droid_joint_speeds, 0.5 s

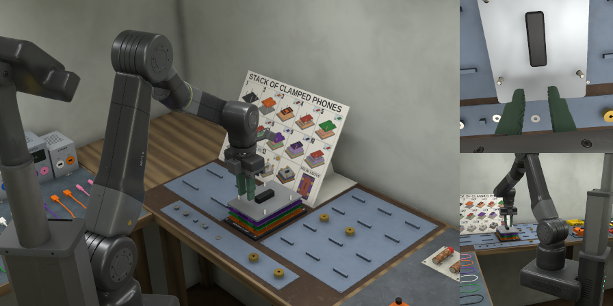R joints 23 37 87 0 55 18, 486 -252 101, 0 0 -100, -66 -75 0, 26. Torso joints 472. Camera -1004 -496 1038, 87 16 -47, 15 -99 -7

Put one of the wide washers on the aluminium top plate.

[-0.18, -0.22, 0.52, 0.00, -0.30, 0.18, 0.77, 0.000]
